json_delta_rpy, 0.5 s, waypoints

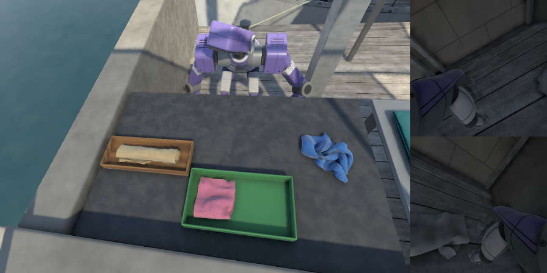R 406 -231 167, 3 -2 -100, 90 -43 4, 38, tips 15 20 124, 21 73 126, 4 73 126, -13 74 122. L 452 223 251, -9 -13 -99, -100 0 9, 39, tips 15 -20 124, 21 -74 125, 4 -74 125, -13 -74 122. Base. Camera 1181 40 1647, -51 -16 -85, -14 98 -11

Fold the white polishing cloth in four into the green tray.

{"right": {"position": {"x": 8.2, "y": 5.8, "z": -88.6}, "rotation": {"roll": 0.0, "pitch": 0.0, "yaw": -1.2}, "thumb": {"thumb_x": -0.4, "thumb_y": -0.7, "thumb_z": 0.0}, "index": {"index_x": 0.0, "index_y": 0.2, "index_z": 0.0}, "middle": {"middle_x": 0.0, "middle_y": 0.2, "middle_z": 0.0}, "ring": {"ring_x": 0.0, "ring_y": 0.3, "ring_z": 0.0}}, "left": {"position": {"x": 0.1, "y": 0.0, "z": -71.9}, "thumb": {"thumb_x": 0.1, "thumb_y": 0.2, "thumb_z": 0.0}, "index": {"index_x": -0.1, "index_y": 0.4, "index_z": 0.0}}, "base": {"forward": 0.0, "left": 0.2, "turn_left": 0.0}}
